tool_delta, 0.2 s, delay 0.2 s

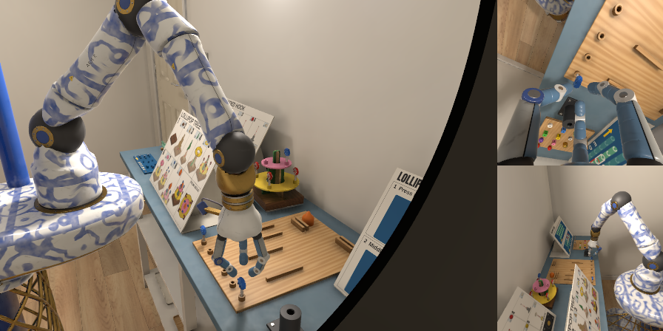R -10 451 577, 6 100 4, 88 -7 47, 28, tips 0 -22 146, 19 11 147, -19 11 146. Base. Camera 1345, 0 37 93, 100 0 0

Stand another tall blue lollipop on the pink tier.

R499498506500499500501t500500500i500500500m501500500 B500500500
